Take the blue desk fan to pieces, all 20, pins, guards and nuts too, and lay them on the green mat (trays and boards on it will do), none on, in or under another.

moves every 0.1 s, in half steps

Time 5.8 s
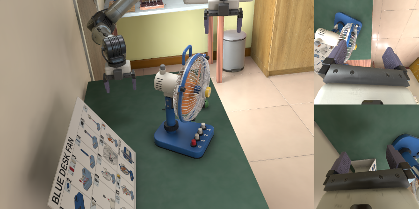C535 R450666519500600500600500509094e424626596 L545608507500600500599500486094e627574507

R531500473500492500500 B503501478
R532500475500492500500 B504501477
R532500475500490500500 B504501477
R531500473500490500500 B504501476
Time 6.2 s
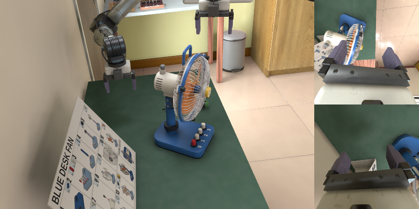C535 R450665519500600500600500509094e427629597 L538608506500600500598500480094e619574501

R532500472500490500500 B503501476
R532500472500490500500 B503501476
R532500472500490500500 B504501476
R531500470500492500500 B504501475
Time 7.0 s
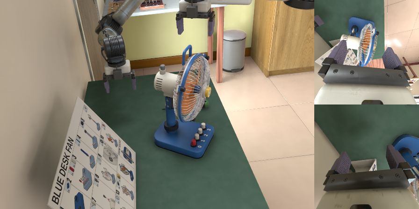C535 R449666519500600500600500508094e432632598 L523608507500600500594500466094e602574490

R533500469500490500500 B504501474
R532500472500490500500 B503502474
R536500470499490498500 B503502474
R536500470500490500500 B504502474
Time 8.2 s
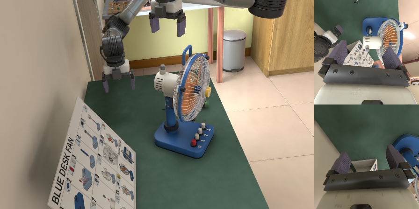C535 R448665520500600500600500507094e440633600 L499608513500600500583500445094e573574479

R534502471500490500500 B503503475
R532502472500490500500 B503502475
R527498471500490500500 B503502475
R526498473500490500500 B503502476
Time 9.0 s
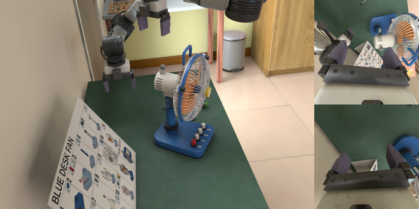C535 R449666520500600500600500507094e446633601 L487608519500600500575500434094e555574475

R525500476500490500500 B503502478
R525498474500492500500 B502502478
R525500476500492500500 B502503479
R525500476500492500500 B502502480
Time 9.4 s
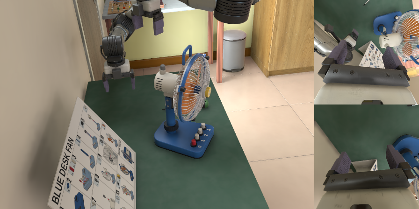C535 R449665521500600500600500507094e448632601 L482608523500600500571500430094e547574474

R523500475500492500500 B502502480
R519500477500492500500 B502502481
R520500479499492498500 B502502482
R519500477499494498500 B501502482
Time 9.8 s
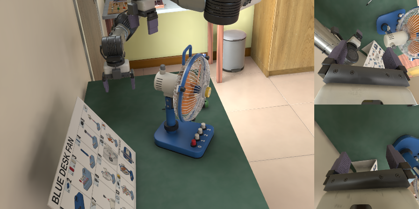C535 R448665521500600500600500507094e450632602 L478608526500600500567500425094e540574474

R519500477498494501500 B501502483
R520500482500494500500 B502502484
R517500481500494500500 B502502485
R514498480500494500500 B501502485
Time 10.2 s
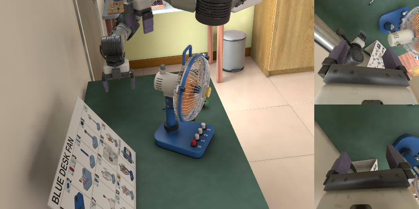C535 R448665521500600500600500507094e452631602 L474608529500600500563500422094e534574474

R516500484500494500500 B501502486
R515502487500494500500 B501502487
R513500486 B501501488
R513500486500496500500 B501501488
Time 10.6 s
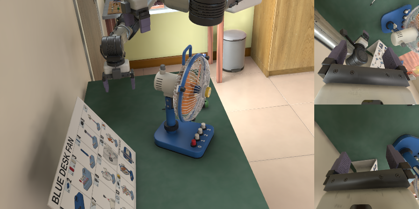C535 R448665521500600500600500507094e454630602 L472608531500600500560500420094e529574474

R509500488500496500500 B500501489
R511500487500496500500 B500501490
R512498489 B501501491
R507498492500498500500 B501501492
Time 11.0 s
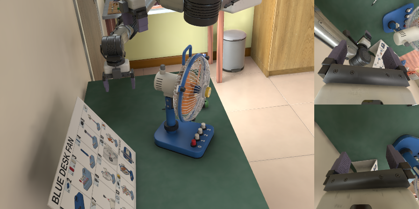C535 R448665521500600500600500506094e455630602 L470608534500600500558500418094e525574474

R505500493500496500500 B501501493
R508502493 B500501494
R506500494 B500501495
R506500494 B500500496
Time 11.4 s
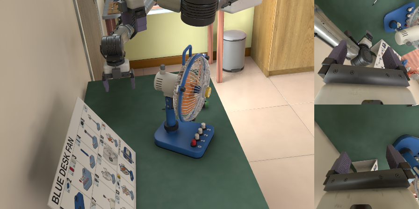C535 R448665521500600500600500506094e456630602 L469608535500600500556500417094e523574475

R501500495500498500500 B501500497
R501500497
B500501499
R503500498
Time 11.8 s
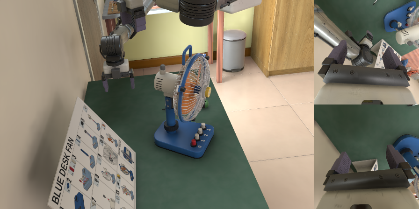C535 R448665521500600500600500507094e456630602 L468608535500600500556500417094e522574475

hold
hold
hold
hold
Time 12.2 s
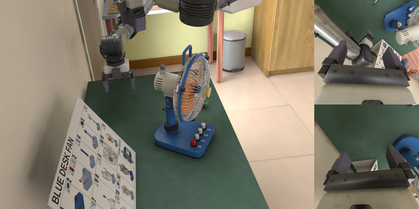C535 R448665521500600500600500507094e456630602 L468608535500600500556500417094e522574475

R502502496483502494500 L502498503519498505460
R503502494463504487500 L502492508539494512460
R508506493449506479500 L509484508556490516460
R510508494443506473500 L518476511564488514500
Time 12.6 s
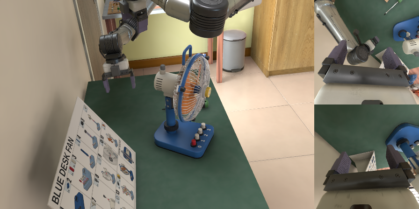C535 R449666520511596473599490505094e457635610 L470606536491595529559529424090e529581470

R513508495443504466500 L527468507567486512500
R516508500447502459500 L538460506569484509460
R521508504454500452500 L549456504569482504460
R524506509460496447500 L558454501569482500463
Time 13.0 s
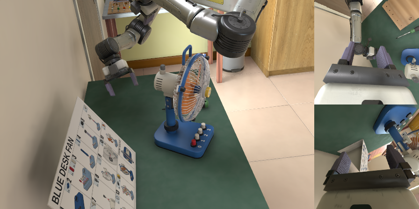C535 R452668520533576444594467510094e464646622 L477599537481574565563560450058e546594462

R526498513470494439500 L570456497571482496500
R529490518483490434500 L581458493573480490500
R531476522501486430500 L595468489573480483500
R529466523517484430500 L602480485571482480500e656546498
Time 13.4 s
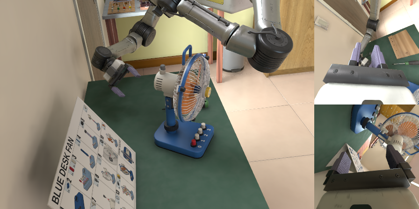C535 R459664524568542440564426521094e469649623 L496590535472530591573569500030e571606458

R523458517537486435500 L604498480566484478500
R518456508549488442500 L600512477559486478500e661512516
R513454499556492449500 L590524476550488478500e651494522
R508460493559496454500 L579532473541490479500
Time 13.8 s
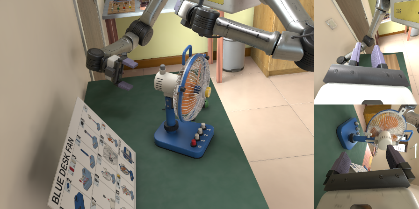C535 R462655525586527457527404494094e466645616 L515592530464498593580550532030e605609461

R505464488562496460500 L575538473536492482500
R504472484559500466500 L564540475529494483500e595476529
R504476479553502472500 L550538478523494487500e574498533
R504482479551504476500 L542538481518496487500e561520541
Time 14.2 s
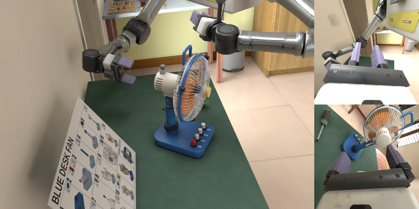C535 R463650522592521466506409459094e463640608 L526599526459486590583535544030e625605467

R503484477551504476500 L540538482518496487500e559526547
R507486473557506472500 L543548475518494487500e563524554
R511488466567510468500 L549558469519492485500e567530565
R515488462573512467500 L554568465521492484500e567542581
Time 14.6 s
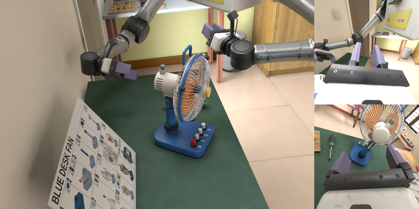C535 R464647517594515470487434426094e463635600 L536609520453478586583521551030e639610478

R522492455585516463500 L555580459520490482500e562560600
R531494450592520459500 L554594450519488480500e552574618
R541502451593524458500 L553604444519486480500e533582622
R544504456585526463500 L548606443517486481500e512578609
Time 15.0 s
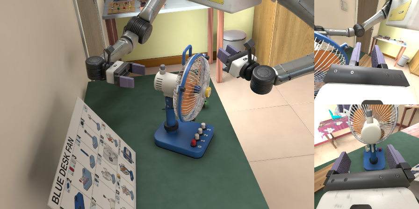C535 R471646507593508465465497406094e467634594 L547627510442474578580502560030e649624501

R541504467564522470500 L538608441512486481500e496564581
R531502478542514481500 L531608438509484483500e484552556
R518502487522508490500 L524608433505482485500e478538526
L516608431502480487500
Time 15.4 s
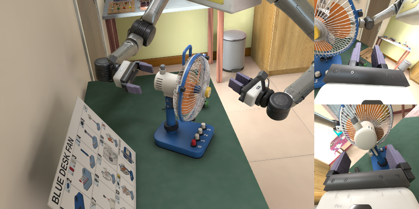C535 R478647501590507457457535417094e470638595 L555652495429477567570487570030e648635513

L504608426497478488500
L493608423494476490500
L479604420484472493500
L462596422478468494500
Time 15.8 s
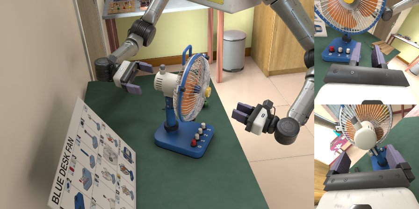C535 R477647501590507456457534417094e470638595 L554672480418484555557487581030e638642511

L436578437475472496500
L416558458477478500500
L419530484486488499500
L438510505
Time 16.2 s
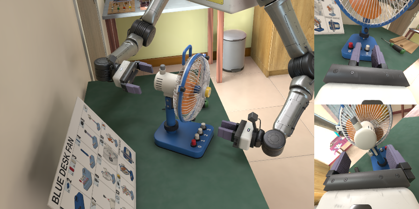C535 R477647501590508457457534417094e470638595 L540684471410492544544499590030e624650510

L470500508
L490500503
hold
hold
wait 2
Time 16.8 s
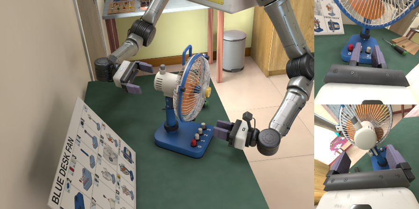C535 R477647502590507457457534417094e470638595 L536684472410493543544499590030e623651510

hold
R520500491 L490498506498500501500
R545504481499500498500 L479498512
R566506474 L471496517
